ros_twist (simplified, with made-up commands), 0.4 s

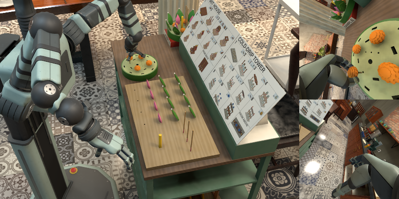R 443 -330 438, 0 0 -100, 100 0 0, 81, tips 13 -10 103, 18 89 104, 3 90 105, -11 90 102. L 195 610 84, -34 0 -94, 1 -100 0, 27, tips 13 -19 105, 20 -59 105, 6 -59 106, -8 -34 53. Base. Camera 695 -876 1214, -19 71 -68, 97 24 -2

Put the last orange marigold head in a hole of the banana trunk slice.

right_twist: {linear: {x: 0.000, y: 0.000, z: 0.000}, angular: {x: 0.00, y: 0.00, z: 0.00}}
right_gripper: {position: 0.081}
right_thumb: {thumb_x: 0.000, thumb_y: 0.000, thumb_z: 0.000}
right_index: {index_x: 0.000, index_y: 0.000, index_z: 0.000}
right_middle: {middle_x: 0.000, middle_y: 0.000, middle_z: 0.000}
right_ring: {ring_x: 0.000, ring_y: 0.000, ring_z: 0.000}
left_twist: {linear: {x: 0.000, y: -0.001, z: -0.008}, angular: {x: 0.11, y: 0.00, z: 0.00}}
left_gripper: {position: 0.023}
left_thumb: {thumb_x: 0.000, thumb_y: 0.000, thumb_z: 0.000}
left_index: {index_x: 0.000, index_y: 0.000, index_z: 0.000}
left_middle: {middle_x: 0.000, middle_y: 0.000, middle_z: 0.000}
left_ring: {ring_x: 0.000, ring_y: 0.000, ring_z: 0.000}
cmd_vel: {linear: {x: 0.000, y: 0.000}, angular: {z: 0.000}}
